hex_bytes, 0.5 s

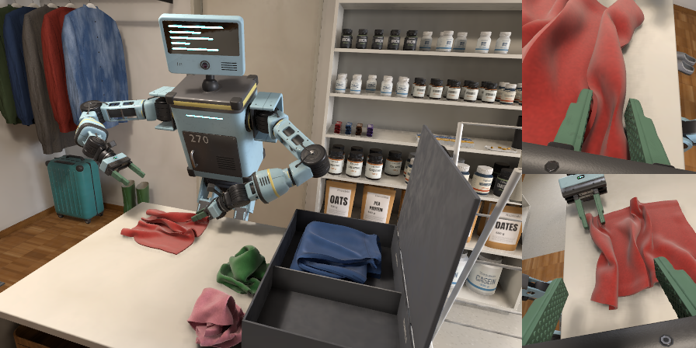R -485 502 1262, 82 50 -28, -32 -1 -95, 85. L -231 635 1213, -82 54 20, 23 -1 97, 33. Base. Camera 1467, 1 35 94, 100 -4 0

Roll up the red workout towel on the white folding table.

80080080080080080039A8128457F27FA7FE7E5C93800800800
